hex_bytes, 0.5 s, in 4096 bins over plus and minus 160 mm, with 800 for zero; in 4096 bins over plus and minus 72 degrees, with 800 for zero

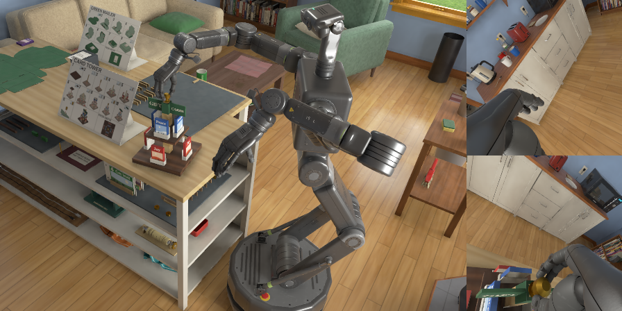R -211 875 1533, 0 100 0, -74 1 -67, 23, tips 14 28 124, 24 66 126, 6 66 125, -9 40 60, -21 39 54. L 54 768 972, 0 100 0, 89 0 45, 96, tips 15 12 123, 21 -106 124, 4 -106 125, -13 -107 122, -28 -104 102. Base. Camera 1183, 4 60 80, 100 -7 0

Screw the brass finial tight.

80280F8027F8801DA1E928008008008008008008008008007F58157E67FB80D7F1800800800800800800000800800800800800800800800800800800800800800800800800800
